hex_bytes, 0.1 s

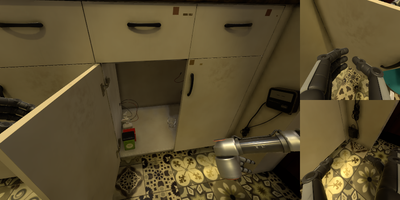R 427 609 422, 53 58 62, 76 0 -65, 87, tips 0 -53 145, 23 100 131, 0 51 147, -23 102 130. L -336 228 265, 66 61 44, 55 0 -83, 10, tips 0 15 145, 23 -13 147, 0 -13 147, -23 -13 146. Base. Head -14 32. Camera 871, 0 52 85, 100 0 0

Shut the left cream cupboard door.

8008008008008008004F7800800800800800800800800800800800800800800800800800800EAF8008008008008008008008008008008008008018017FD800800
